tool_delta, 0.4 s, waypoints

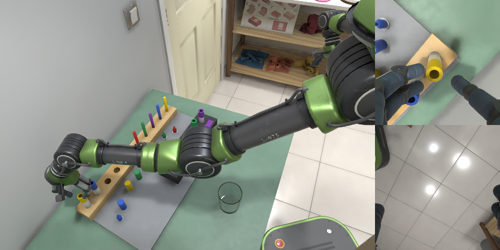R 564 853 1001, 0 100 0, -21 0 98, 126, tips 0 -75 146, 12 74 147, -12 74 147. L -425 798 410, -2 100 0, -99 -2 -10, 32, tips 0 25 146, 12 -24 147, -12 -24 147. Base. Camera 935, -6 76 65, 100 8 0

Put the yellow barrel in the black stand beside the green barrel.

R500501501500500500500 L500499525500500500491t500494500i500505500m500505500 B500500500
